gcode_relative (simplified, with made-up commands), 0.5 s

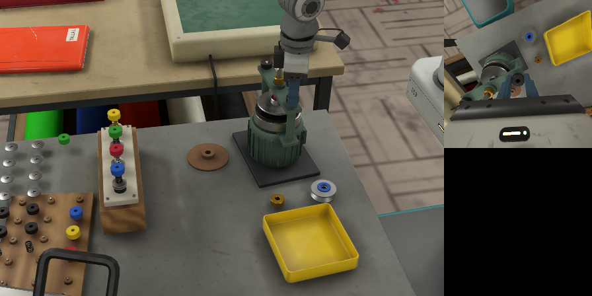R 543 112 223, 0 0 -100, 30 95 0, 26. Base. Camera 920 1184 1020, -16 -75 -64, -98 21 0

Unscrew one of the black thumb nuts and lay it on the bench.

G91 G1 X0.1 Y-0.1 Z10.7 A-0.1 B0.2 C0.2 S0.0
